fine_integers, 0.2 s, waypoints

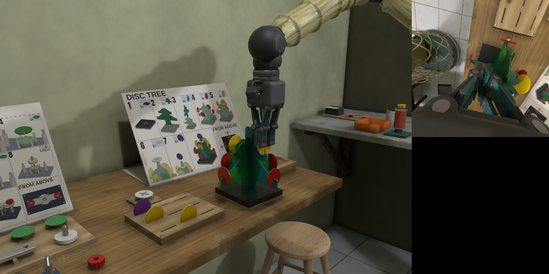R 571 122 174, -1 1 -100, 98 -18 -1, 2. Camera 102 863 411, 65 -72 -25, -75 -67 -2
57057,12214,17446,-24027,-20126,8,216

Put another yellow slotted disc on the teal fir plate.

57004,12293,16821,-24033,-20127,7,0
